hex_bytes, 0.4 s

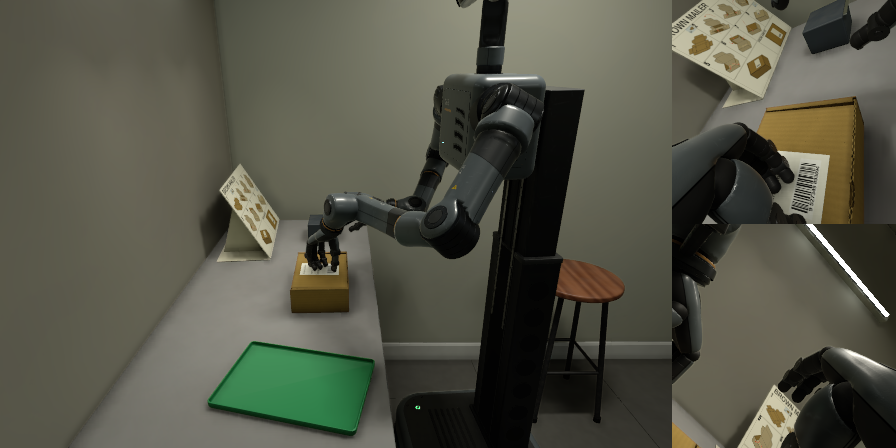R 18 454 1273, -82 56 13, -57 -82 -6, 72, tips 17 2 124, 28 91 125, 6 91 125, -17 91 121. L -35 545 1120, 10 99 -5, 66 -11 -74, 31, tips 17 -23 124, 26 -70 124, 6 -71 125, -15 -71 121. Base. Camera 1462, -1 35 94, 100 2 0

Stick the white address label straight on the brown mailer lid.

8008008008008008003F980080080080080080080080080080080080081C8107B2800800800AB6800800800800800800800800800800800800800800800
